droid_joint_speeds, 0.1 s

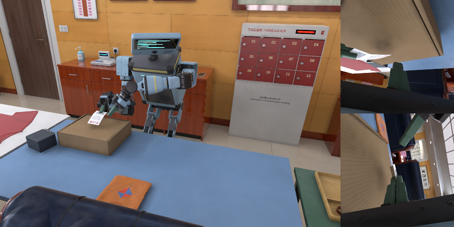R joints 40 -4 0 127 -158 56 71, 587 -171 919, 94 33 -12, 12 3 99, 0. L joints 131 14 -99 82 -99 44 27, 648 -71 945, 47 -51 -73, 74 67 1, 0. Torso joints 342. Base. Camera 1761 669 1536, -87 -28 -41, -32 95 1

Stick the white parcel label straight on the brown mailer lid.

[-0.06, 0.01, 0.01, -0.06, 0.03, -0.03, -0.03, 1.00, -0.15, -0.13, 0.15, -0.32, 0.37, -0.06, -0.74, 1.00, 0.000, 0.000, 0.000, 0.00]
